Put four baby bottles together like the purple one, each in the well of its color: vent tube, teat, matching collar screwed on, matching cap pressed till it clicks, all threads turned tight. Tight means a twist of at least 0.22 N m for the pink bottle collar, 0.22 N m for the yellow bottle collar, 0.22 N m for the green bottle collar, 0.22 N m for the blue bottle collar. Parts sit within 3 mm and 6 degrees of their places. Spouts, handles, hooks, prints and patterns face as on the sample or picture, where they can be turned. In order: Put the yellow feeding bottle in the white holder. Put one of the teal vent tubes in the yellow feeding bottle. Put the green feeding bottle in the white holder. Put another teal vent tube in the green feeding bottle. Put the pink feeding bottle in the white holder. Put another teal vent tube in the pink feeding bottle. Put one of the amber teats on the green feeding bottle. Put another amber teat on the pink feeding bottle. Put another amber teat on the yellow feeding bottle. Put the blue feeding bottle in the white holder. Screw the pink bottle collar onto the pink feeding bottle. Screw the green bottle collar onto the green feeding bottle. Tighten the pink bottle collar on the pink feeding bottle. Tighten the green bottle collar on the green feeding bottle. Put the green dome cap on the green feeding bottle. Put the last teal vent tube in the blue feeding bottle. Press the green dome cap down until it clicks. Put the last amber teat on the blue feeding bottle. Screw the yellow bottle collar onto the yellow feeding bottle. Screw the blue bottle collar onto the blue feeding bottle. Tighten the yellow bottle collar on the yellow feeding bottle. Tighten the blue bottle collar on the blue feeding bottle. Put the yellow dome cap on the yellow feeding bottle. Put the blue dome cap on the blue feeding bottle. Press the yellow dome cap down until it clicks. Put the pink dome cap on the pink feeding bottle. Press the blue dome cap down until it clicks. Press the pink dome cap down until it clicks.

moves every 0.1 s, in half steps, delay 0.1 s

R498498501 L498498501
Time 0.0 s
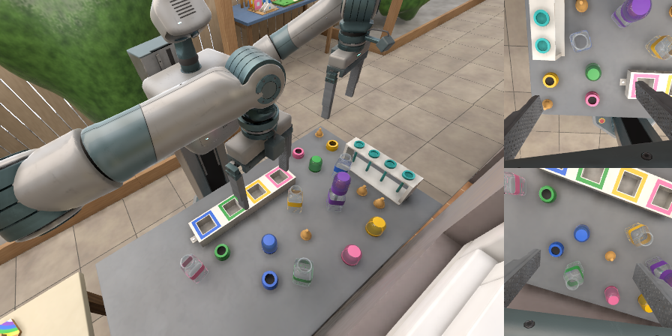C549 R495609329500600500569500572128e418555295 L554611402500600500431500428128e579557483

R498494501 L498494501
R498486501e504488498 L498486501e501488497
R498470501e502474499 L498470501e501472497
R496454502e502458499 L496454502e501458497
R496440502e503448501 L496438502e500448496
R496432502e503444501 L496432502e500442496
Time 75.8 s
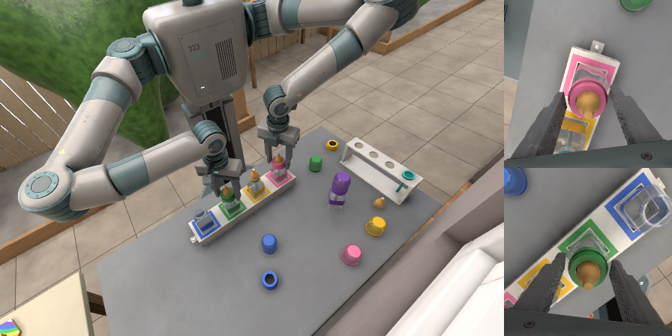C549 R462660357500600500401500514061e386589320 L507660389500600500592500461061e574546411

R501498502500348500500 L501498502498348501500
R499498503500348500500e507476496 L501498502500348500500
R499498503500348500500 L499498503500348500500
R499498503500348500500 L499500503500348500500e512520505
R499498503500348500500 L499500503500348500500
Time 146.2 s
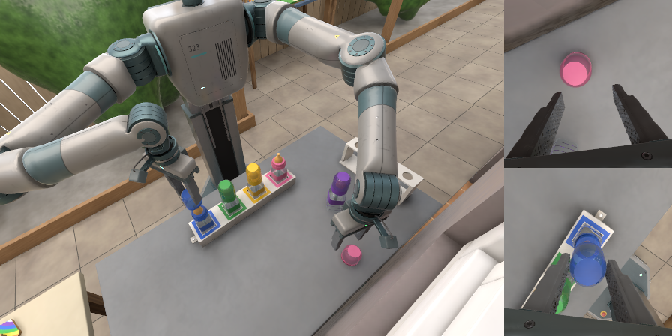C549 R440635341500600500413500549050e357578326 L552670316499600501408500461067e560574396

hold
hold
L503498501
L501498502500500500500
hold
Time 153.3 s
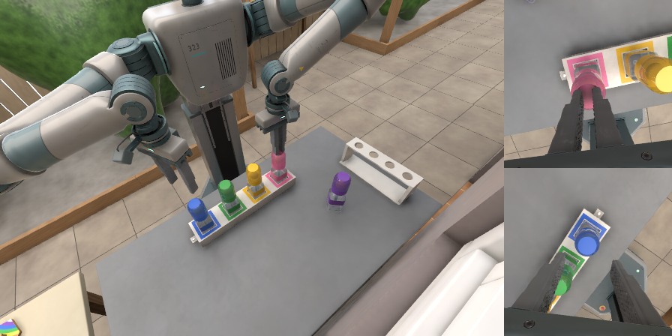C549 R440621342500600500413500549063e359572325 L507643389500600500414500449013e572529417

L500470504
L499446503500500500540
L500410504500500500540
L498388505500500500540
L500390504500500500520e502438551
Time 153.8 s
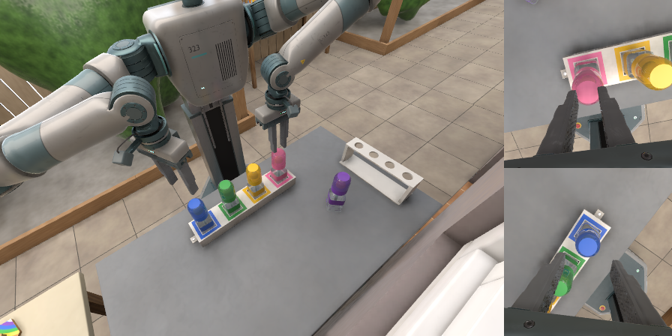C549 R440621341500600501413500549063e359572325 L507637389500600500414500449043e572525420

Re502494499 L499410503
L499444503
L501470502
hold
hold
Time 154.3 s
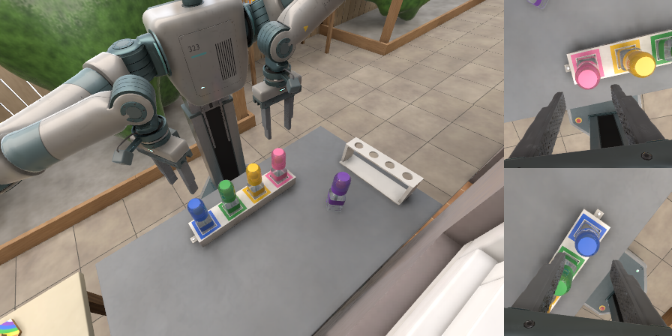C549 R440621341500600501413500549063e359571325 L507621389500600500414500449063e572515428

L500498504
hold
hold
hold
hold
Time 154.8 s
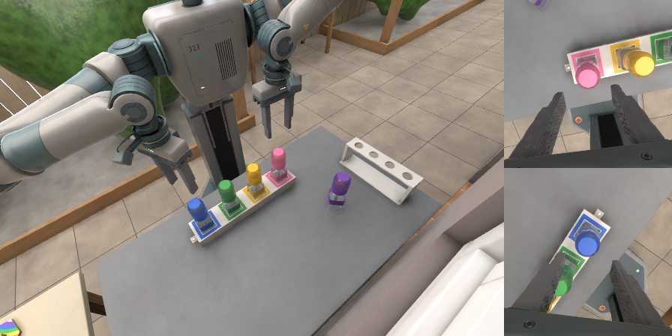C549 R440621341500600500413500549063e359571325 L507621389500600500414500449063e572515428

hold
hold
hold
hold
hold
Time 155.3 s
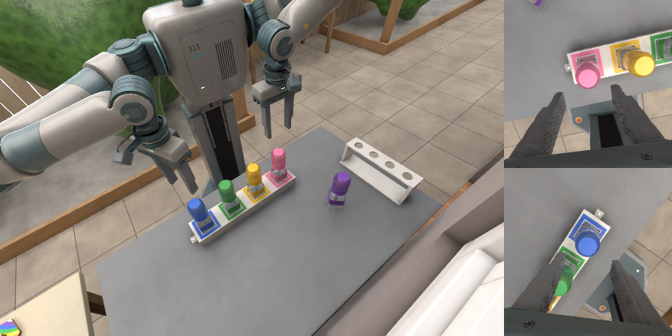C549 R440621341500600500413500549063e359571325 L507621389500600500414500449063e572515428

done
